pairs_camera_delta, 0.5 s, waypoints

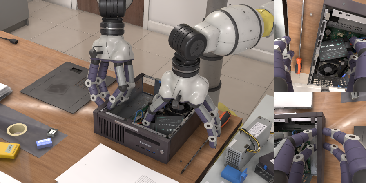R -93 37 1487, -3 98 20, -84 -13 52, 10, tips 29 -18 234, 29 18 233, -29 21 233, -29 -6 232. L 149 125 1419, 1 80 60, -94 -20 29, 202, tips 30 116 235, 29 -115 234, -29 -116 235, -29 115 234. Camera 930, 2 -84 -55

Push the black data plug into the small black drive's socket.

R: position x=+0 y=-2 z=-2 rotation rx=-0.7 ry=+0.7 rz=-0.5 grip=-10 thumb thumb_x=+0 thumb_y=+34 thumb_z=-19 index index_x=+0 index_y=-39 index_z=-21 middle middle_x=+0 middle_y=-38 middle_z=-19 ring ring_x=-1 ring_y=+24 ring_z=-11 | L: position x=+1 y=-1 z=+6 rotation rx=+0.1 ry=-1.5 rz=-1.6 grip=-1 thumb thumb_x=-1 thumb_y=-4 thumb_z=+1 index index_x=+0 index_y=+0 index_z=+0 middle middle_x=+0 middle_y=+0 middle_z=+0 ring ring_x=+0 ring_y=+0 ring_z=+0
